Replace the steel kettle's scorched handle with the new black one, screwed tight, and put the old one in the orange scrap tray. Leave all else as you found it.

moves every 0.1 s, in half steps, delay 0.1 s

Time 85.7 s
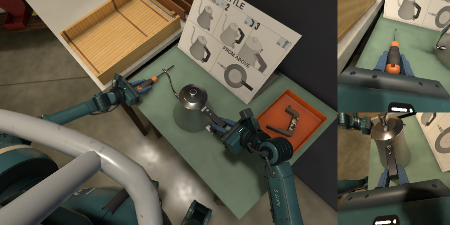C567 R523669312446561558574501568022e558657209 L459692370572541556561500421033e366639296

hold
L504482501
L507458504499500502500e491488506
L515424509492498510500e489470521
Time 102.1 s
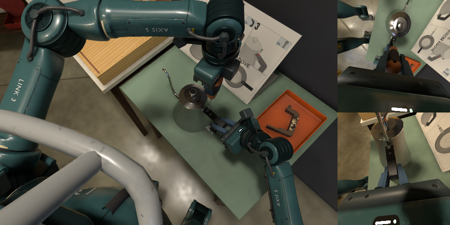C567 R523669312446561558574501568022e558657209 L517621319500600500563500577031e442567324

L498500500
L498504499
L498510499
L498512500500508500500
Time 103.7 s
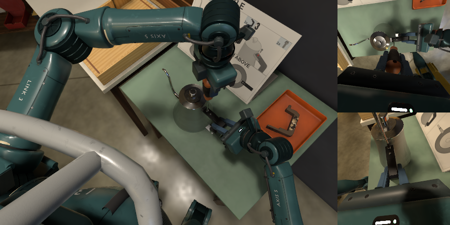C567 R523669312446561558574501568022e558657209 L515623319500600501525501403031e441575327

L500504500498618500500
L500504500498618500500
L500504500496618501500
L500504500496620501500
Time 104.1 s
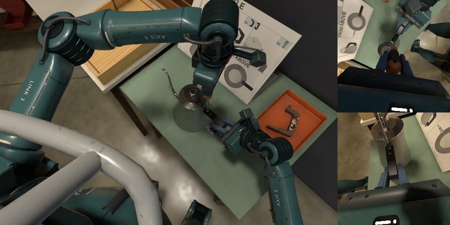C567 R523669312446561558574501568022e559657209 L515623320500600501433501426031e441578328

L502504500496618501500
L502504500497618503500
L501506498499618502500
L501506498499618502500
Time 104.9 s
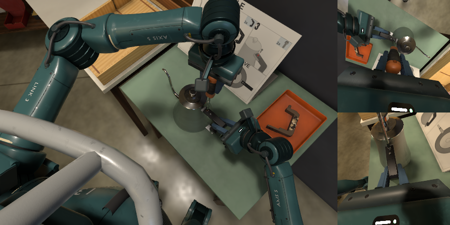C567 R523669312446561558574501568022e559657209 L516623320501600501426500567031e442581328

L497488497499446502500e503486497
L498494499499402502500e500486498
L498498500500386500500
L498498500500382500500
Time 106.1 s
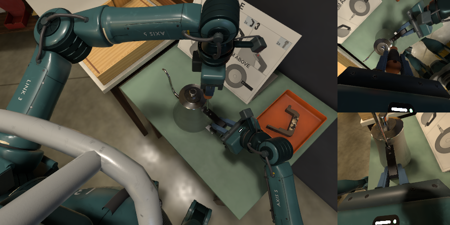C567 R523669312446561558574501568022e558657209 L515621319500600500507500400031e441574327

L501500498500382500500
L503500497500382500500
L503500497500382500500
L502498500500380500500
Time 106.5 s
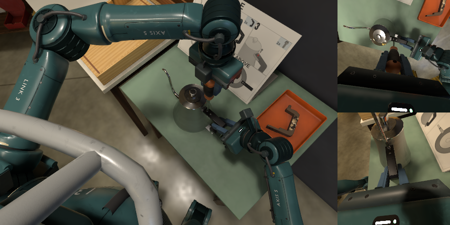C567 R523669312446561558574501568022e558657209 L516621318500600500575500433031e441572327

L502498500500380500500
L504500501500382500500
L504500501500382500500
L502498501500384500500
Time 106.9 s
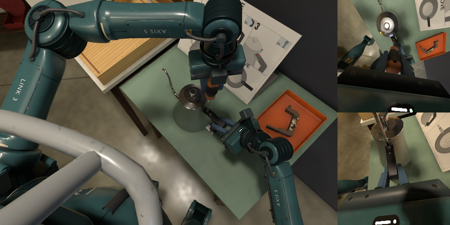C567 R523669312446561558574501568022e558657209 L516621318500600500599500516031e441569326

L500498502500398500500
L500500502500418500500
L500500502500452500500e499484494
L502498500500482500500
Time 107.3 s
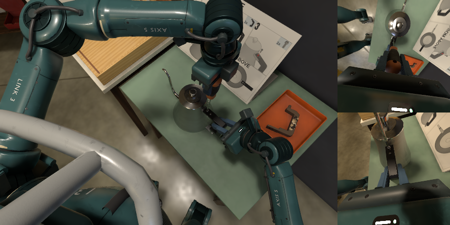C567 R523669312446561558574501568022e558657209 L517621319500600500564500577031e441566324

L500498500
hold
hold
L500500500
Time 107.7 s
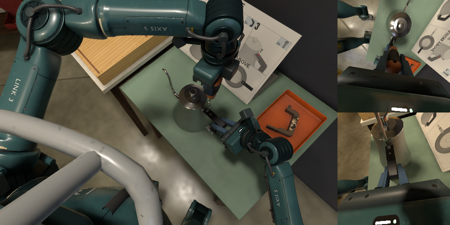C567 R523669312446561558574501568022e558657209 L517621319500600500563500578031e441565324

hold
hold
L502508500
L501516498500508500500
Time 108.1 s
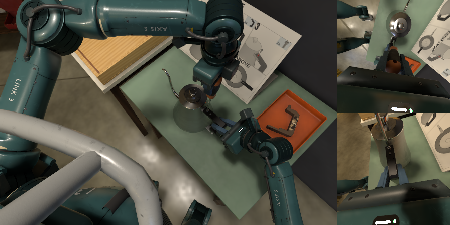C567 R523669312446561558574501568022e558657209 L517622319500600500563500578031e441565324

L500514498500548500500
L497506497500592500500
L497504497500614500500
L495504497500618500500
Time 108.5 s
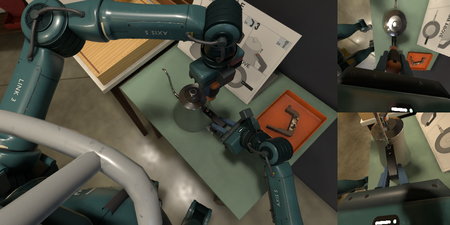C567 R523669312446561558574501568022e558657209 L516623318500600501595500531031e441568325

L496504499498616500500
L496504499498616500500
L496504501498618500500
L496504501498618500500
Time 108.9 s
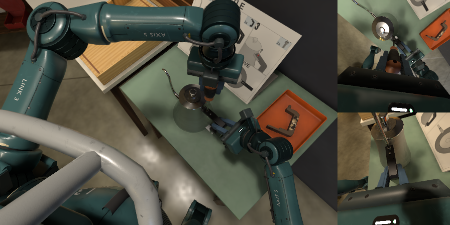C567 R523669312446561558574501568022e558657209 L515623318500600501585500447031e440572327

L496504501498618500500
L496504501498618500500
L497504503498618500500
L497504503498618500500
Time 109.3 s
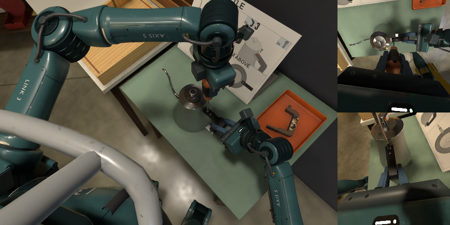C567 R523669312446561558574501568022e558657209 L515623319500600501514501401031e440575328

L499504502499618502500
L500504502499618502500
L500504502499618502500
L500504502499618502500
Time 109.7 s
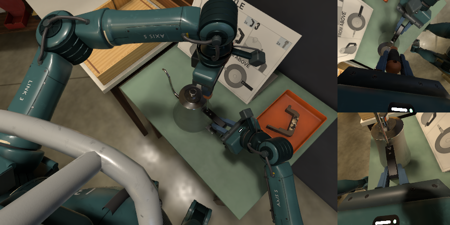C567 R523669312446561558574501568022e558657209 L515623320501600501442501419031e440577328

L500504502499618502500
L500504502499618502500
L502504501499618502500
L502504500499618502500
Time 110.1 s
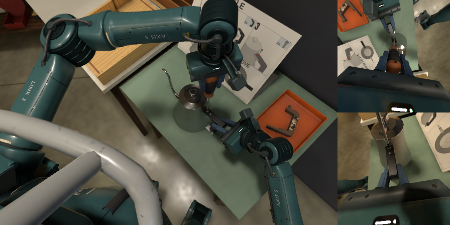C567 R523669312446561558574501568022e558657209 L516623320501600501400501504031e441580328

L502506500499618502500
L501504498499610502500
L501496498500562502500
L500488498500504502500
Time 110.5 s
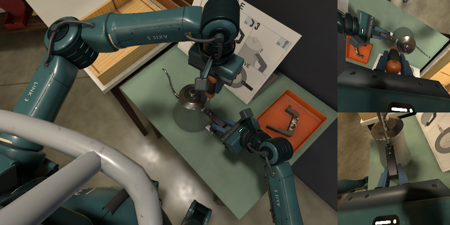C567 R523669312446561558574501568022e558657209 L517623320501600500426500568031e442581328

L496488501499446502500
L496494501500404500500
L496498501500384500500
L496500499500382500500e492484500
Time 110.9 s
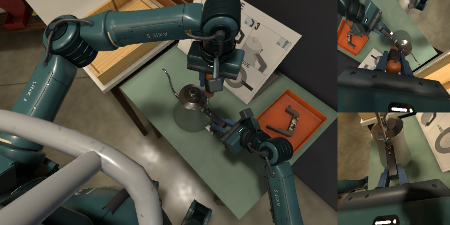C567 R523669312446561558574501568022e558657209 L516621320500600500401500514031e442579328

L496500499500382500500
L498498499500382500500
L497498497500382500500
L497500497500382500500
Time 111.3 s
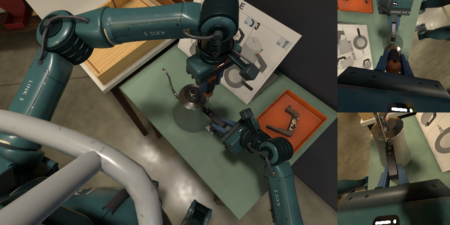C567 R523669312446561558574501568022e558657209 L515621320500600500427500432031e440576328

L499500496500382500500
L499498496500380500500
L501498496500380500500
L501500496500380500500
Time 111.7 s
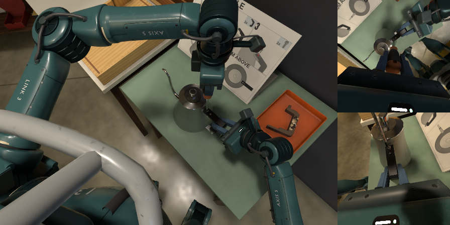C567 R523669312446561558574501568022e558657209 L515621319500600500506500400031e440574327

L503500495500380500500
L503498495500382500500
L503498497500382502500
L504500499500382502500
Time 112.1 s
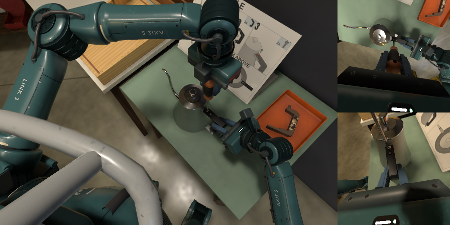C567 R523669312446561558574501568022e558657209 L515621318500600500582500443031e440571326

L506500499500382500500
L506500501500382500500e502478491
L504498501500382500500
L505498503500384500500
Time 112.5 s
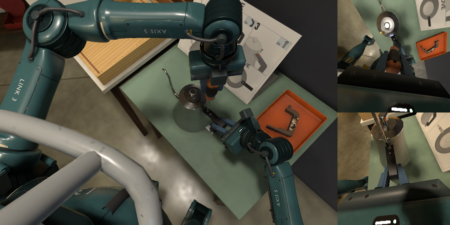C567 R523669312446561558574501568022e559657209 L516621318500600500599500516031e441568325

L503500503500396500500
L502500501500416500500
L500498502500452500500
L500498500
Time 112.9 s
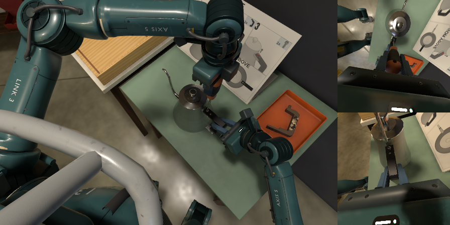C567 R523669312446561558574501568022e559657209 L517621319500600500564500577031e441565324

hold
hold
L500500500500500500500
hold
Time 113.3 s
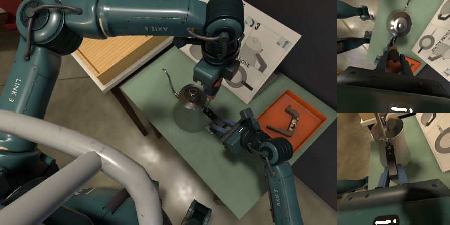C567 R523669312446561558574501568022e559657209 L517621319500600500563500577031e441565324

hold
L500508502
L500516502500508500500
L498512500500548500500
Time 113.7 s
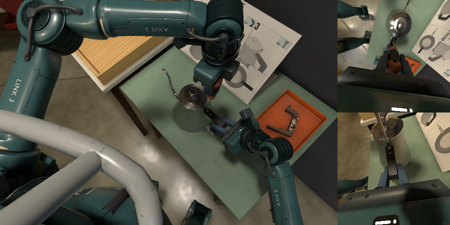C567 R523669312446561558574501568022e559657209 L517623319500600500565500576031e442566324

L498504499500592500500
L497504497500612500500
L496504499500616500500
L496504499500618500500
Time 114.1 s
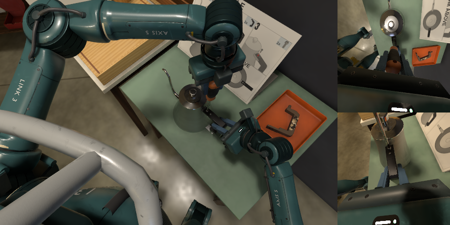C567 R523669312446561558574501568022e559657209 L516623318500600500598500521031e441568325

L494504501500618500500
L494504501500618500500
L497504503500616500500
L497504503500616500500
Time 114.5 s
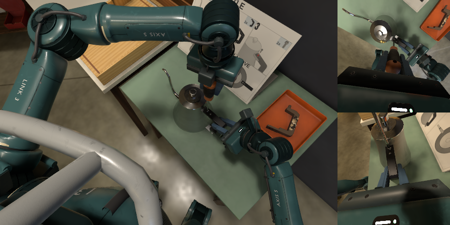C567 R523669312446561558574501568022e559657209 L515623319500600500571500430031e440572327

L497504503500618500500
L497504505500618500500
L499504504500616500500
L499504504500618500500
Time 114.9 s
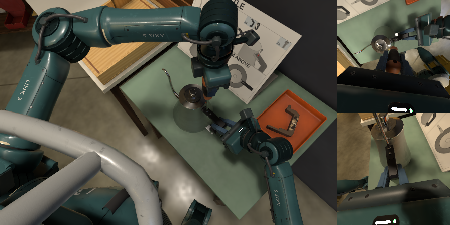C567 R523669312446561558574501568022e559657209 L515623319500600500492500400031e440575328

L501504504500618500500
L501504504499618502500
L503504503499616502500
L503504503500618500500
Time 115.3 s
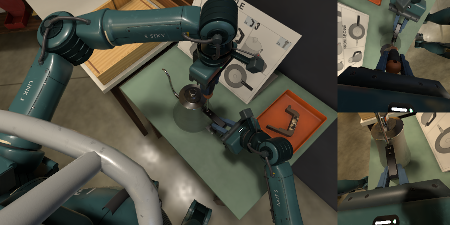C567 R523669312446561558574501568022e559657209 L515623320500600500418500442031e441578328

L502504501500618500500
L502504501500616502500
L504504499500616502500
L504504499500618502500
